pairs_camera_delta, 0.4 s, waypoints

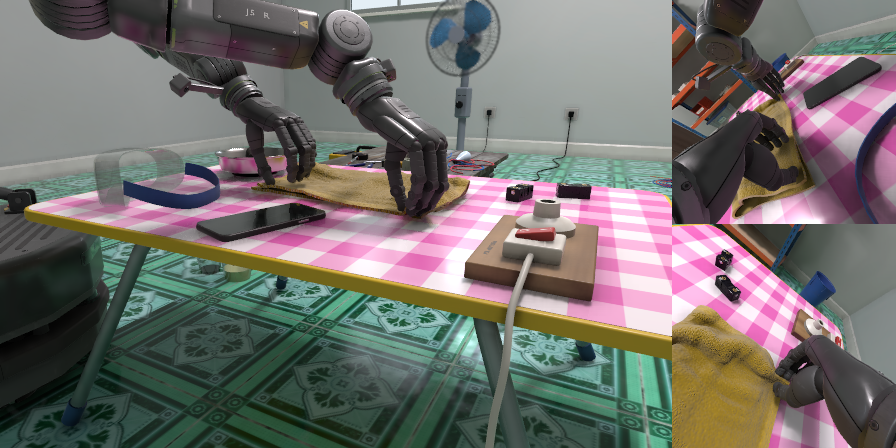R 102 -27 606, 1 96 28, 84 14 -52, 9, tips 15 33 124, 21 56 125, 4 57 125, -12 55 122, -28 60 109. L -88 -77 745, 21 97 12, -76 8 64, 39, tips 15 -20 124, 21 -74 125, 4 -74 125, -13 -75 122, -27 -77 109. Camera 492, -1 -96 -28

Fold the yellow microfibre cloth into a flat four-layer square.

R: position x=-5 y=+3 z=+3 rotation rx=-0.1 ry=+0.0 rz=+0.3 grip=-9 thumb thumb_x=+0 thumb_y=+9 thumb_z=+0 index index_x=+0 index_y=-9 index_z=-1 middle middle_x=+0 middle_y=-8 middle_z=+0 ring ring_x=+0 ring_y=-7 ring_z=+0 little little_x=+0 little_y=-8 little_z=+0 | L: position x=+0 y=+1 z=+0 rotation rx=+0.0 ry=+0.0 rz=-0.1 grip=+2 thumb thumb_x=+0 thumb_y=+1 thumb_z=+0 index index_x=+0 index_y=+0 index_z=+0 middle middle_x=+0 middle_y=+0 middle_z=+0 ring ring_x=+0 ring_y=+0 ring_z=-1 little little_x=+0 little_y=+0 little_z=+0
